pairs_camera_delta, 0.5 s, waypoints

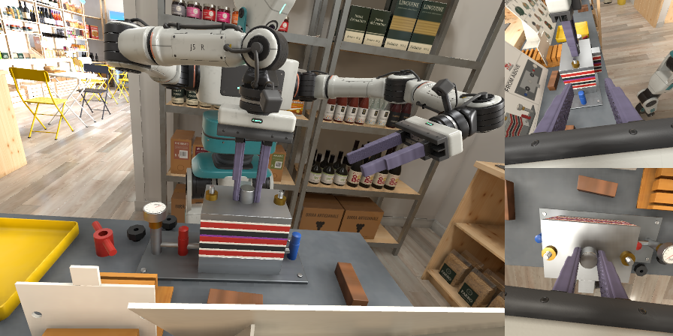R -11 51 497, -12 91 39, -99 -11 -5, 29. L 227 -11 534, -92 38 9, -8 -40 91, 56. Base. Camera 1265, 12 -91 -39

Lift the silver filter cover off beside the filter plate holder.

R: position x=+4 y=-27 z=-11 grip=-29 | L: position x=+0 y=+0 z=+0 | base forward=+0 left=+0 turn_left=+0.0
